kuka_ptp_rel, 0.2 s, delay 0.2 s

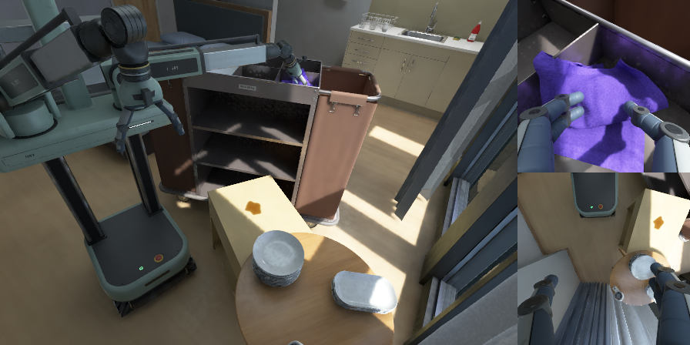R joints -25 115 185 0 -115 -65, 547 66 1231, 0 0 -100, 0 100 0, 126, tips 0 -75 146, 12 74 147, -12 74 147. L joints 73 94 257 -10 -55 95, 257 973 1080, 5 63 -77, 97 -21 -11, 56, tips 0 37 145, 12 -36 146, -12 -36 146. Torso joints 715. Camera 1126 -104 1594, -56 52 -64, 65 76 6

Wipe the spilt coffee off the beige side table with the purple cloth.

L: PTP_REL {A1 -0.03, A2 -0.22, A3 1.5, A4 -0.05, A5 0.21, A6 0.08}
L: GRIP(56.3)
